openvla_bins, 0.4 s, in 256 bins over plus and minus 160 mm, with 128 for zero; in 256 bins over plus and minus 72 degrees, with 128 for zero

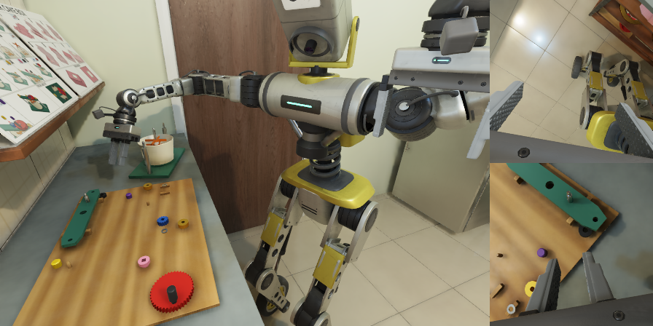R -415 -5 790, -16 99 -6, -94 -13 33, 28. L 261 -38 359, 3 90 44, -67 -31 67, 110. Base. Camera 441, -3 -90 -44

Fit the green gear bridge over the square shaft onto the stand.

103 173 88 124 137 134 64 128 128 128 128 128 128 255 128 128 128
